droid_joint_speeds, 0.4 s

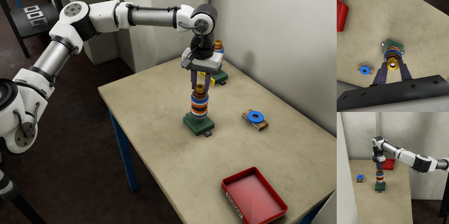R joints -36 110 89 88 -110 -92 -84, 777 -99 181, 0 0 -100, -50 86 0, 31. Torso joints 630. Base. Camera 307 -588 716, 41 59 -69, 80 -60 -4

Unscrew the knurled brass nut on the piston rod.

[-0.01, 0.04, 0.03, 0.00, -0.04, 0.04, -2.07, 1.00, -0.002, 0.000, 0.000, 0.000]
